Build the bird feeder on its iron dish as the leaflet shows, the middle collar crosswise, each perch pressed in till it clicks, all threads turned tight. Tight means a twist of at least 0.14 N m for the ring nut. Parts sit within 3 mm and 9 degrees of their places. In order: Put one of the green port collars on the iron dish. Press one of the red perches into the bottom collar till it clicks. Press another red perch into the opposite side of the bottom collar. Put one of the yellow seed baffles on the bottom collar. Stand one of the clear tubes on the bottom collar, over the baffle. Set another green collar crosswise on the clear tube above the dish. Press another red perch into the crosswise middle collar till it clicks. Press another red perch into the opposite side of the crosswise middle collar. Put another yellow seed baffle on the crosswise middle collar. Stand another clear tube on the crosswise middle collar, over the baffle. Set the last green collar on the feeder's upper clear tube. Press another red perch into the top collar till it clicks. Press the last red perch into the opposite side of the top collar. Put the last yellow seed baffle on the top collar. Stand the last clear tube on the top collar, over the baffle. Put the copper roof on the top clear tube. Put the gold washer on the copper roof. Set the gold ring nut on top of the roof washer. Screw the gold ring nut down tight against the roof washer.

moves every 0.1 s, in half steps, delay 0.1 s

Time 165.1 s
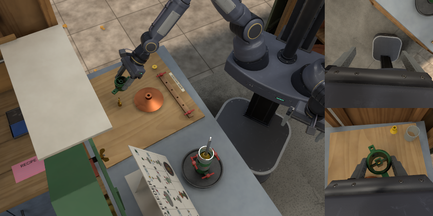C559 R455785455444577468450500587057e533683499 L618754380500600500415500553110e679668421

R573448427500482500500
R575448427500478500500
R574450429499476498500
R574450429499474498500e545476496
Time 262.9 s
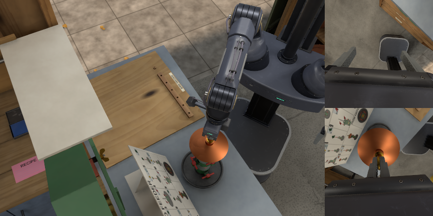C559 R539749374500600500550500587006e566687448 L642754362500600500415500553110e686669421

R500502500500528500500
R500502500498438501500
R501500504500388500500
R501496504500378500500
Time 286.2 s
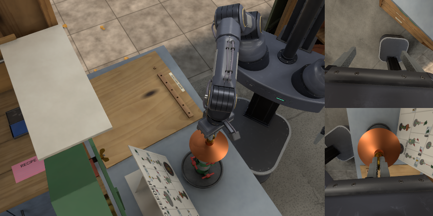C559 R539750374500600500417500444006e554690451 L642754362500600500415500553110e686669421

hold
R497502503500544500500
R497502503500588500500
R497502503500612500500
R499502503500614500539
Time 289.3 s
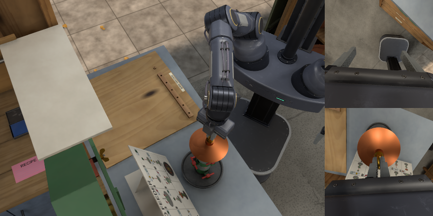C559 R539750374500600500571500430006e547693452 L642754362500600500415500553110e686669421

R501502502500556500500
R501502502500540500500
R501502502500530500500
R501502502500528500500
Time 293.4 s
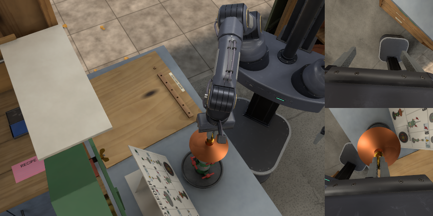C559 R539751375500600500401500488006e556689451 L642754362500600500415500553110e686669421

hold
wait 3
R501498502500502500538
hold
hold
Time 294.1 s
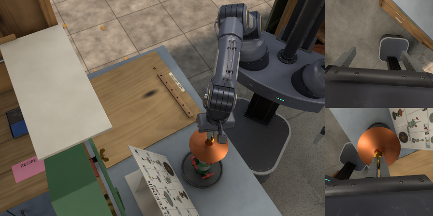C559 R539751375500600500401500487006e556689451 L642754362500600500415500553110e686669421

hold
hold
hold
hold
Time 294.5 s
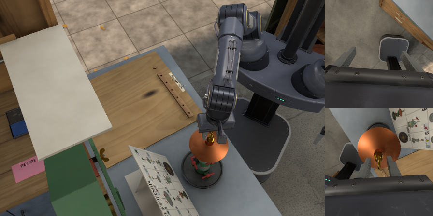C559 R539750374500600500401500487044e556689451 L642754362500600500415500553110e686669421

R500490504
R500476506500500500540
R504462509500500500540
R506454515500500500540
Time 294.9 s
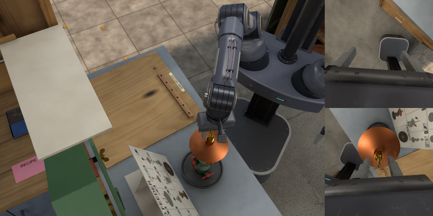C559 R539748375500600501401500488044e557688451 L642754362500600500415500553110e686669421

R511462528500500500540
R517476545500500500540
R525488565500500500540
R533488586500500500526
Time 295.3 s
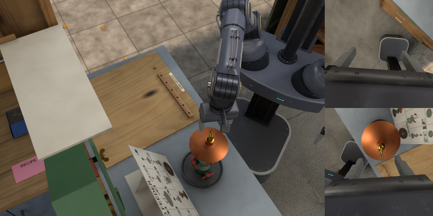C559 R541741380500600501401500488084e558684457 L642754362500600500415500553110e686669421

R536488595
R535488594
R532490584
R526492569
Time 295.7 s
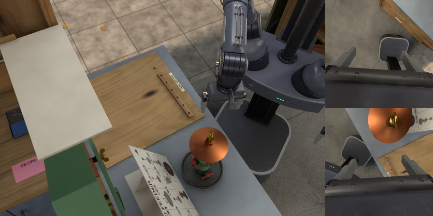C559 R548739398500600500401500488110e559673476 L642754362500600500415500553110e686669421

R518494549
R513496534
R506498517
R503498507
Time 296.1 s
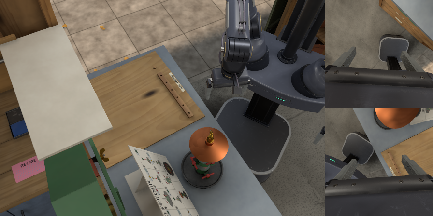C559 R552738409500600500401500488110e560669486 L642754362500600500415500553110e686669421

hold
hold
hold
hold
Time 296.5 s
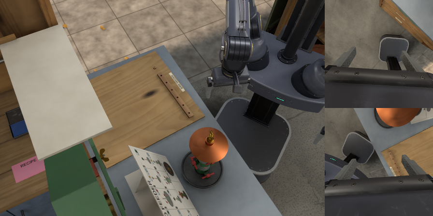C559 R553738410500600501401500488110e560669487 L642754362500600500415500553110e686669421

hold
hold
hold
hold
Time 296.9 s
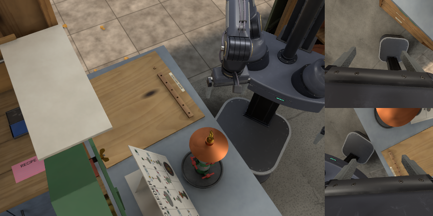C559 R553738410500600501401500488110e560669487 L642754362500600500415500553110e686669421

done
